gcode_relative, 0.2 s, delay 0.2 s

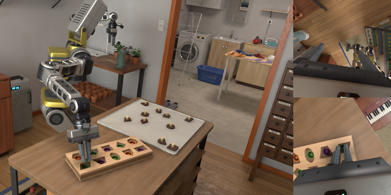R -28 -786 71, 9 -36 -93, -97 -26 0, 12. L 377 437 289, 0 0 -100, 0 -100 0, 110. Base. Camera -206 -1641 690, 39 84 -36, 92 -37 13

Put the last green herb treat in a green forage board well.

T1 G91 G1 X-0.1 Y0.0 Z-2.1 A0.0 B0.0 C0.0 S0.0
